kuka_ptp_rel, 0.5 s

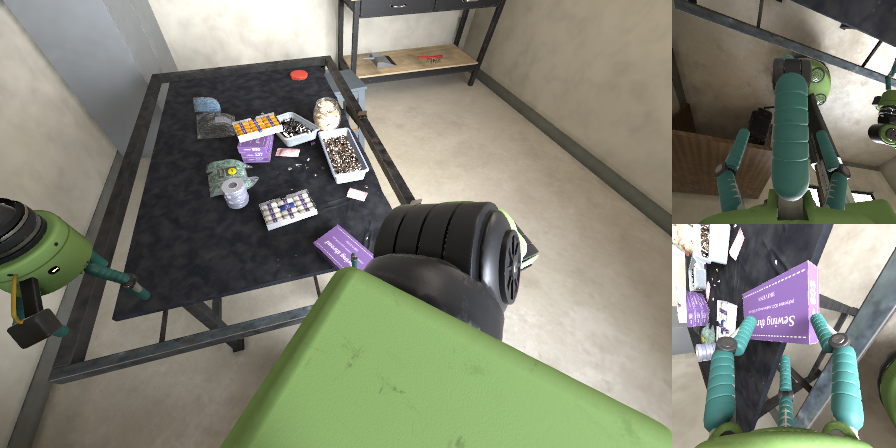R joints -32 48 -36 126 -35 -96 -32, 224 -384 58, 39 -69 -61, -91 -16 -39, 70. L joints 93 9 -83 88 93 -98 79, 453 -31 335, 0 0 -100, 0 -100 0, 102. Torso joints 788. Camera 88 -64 709, 31 -53 -79, -86 -51 0

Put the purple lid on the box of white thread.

R: PTP_REL {A1 1.15, A2 -2.74, A3 -1.80, A4 -5.02, A5 -3.65, A6 0.42, A7 1.64}
L: PTP_REL {A1 0.01, A2 0.10, A3 0.03, A4 0.21, A5 0.01, A6 0.00, A7 0.11}
